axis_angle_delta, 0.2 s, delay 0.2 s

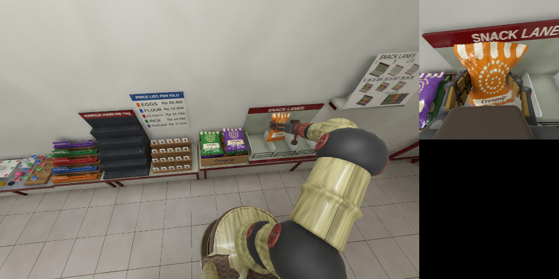R 638 -337 1109, 77 5 -63, 1 -100 -6, 82. Base. Head -6 53. Camera 50 181 1790, 60 -6 -80, -10 -100 0

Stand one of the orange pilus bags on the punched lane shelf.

position: 3.8 -7.5 -1.9; rotation: -0.23 -0.97 -0.09 14.5; gripper: 8.1
base: 0.0 0.0 0.0
